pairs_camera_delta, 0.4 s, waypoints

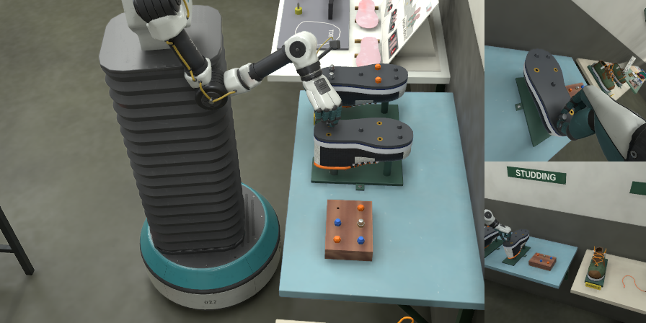R 239 -112 1733, 9 70 71, 53 57 -63, 3, tips 15 33 124, 16 59 125, 7 44 63, -10 41 57, -22 42 52. Base. Camera 1338, -8 -71 -70

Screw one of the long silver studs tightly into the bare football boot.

position x=+0 y=+0 z=+0 rotation rx=+2.4 ry=+23.6 rz=+24.3 grip=-3 thumb thumb_x=+2 thumb_y=+16 thumb_z=-5 index index_x=+3 index_y=-16 index_z=-6 middle middle_x=+0 middle_y=+1 middle_z=+0 ring ring_x=+0 ring_y=+0 ring_z=+0 little little_x=+0 little_y=+0 little_z=+0 | base forward=+0 left=+0 turn_left=+0.0
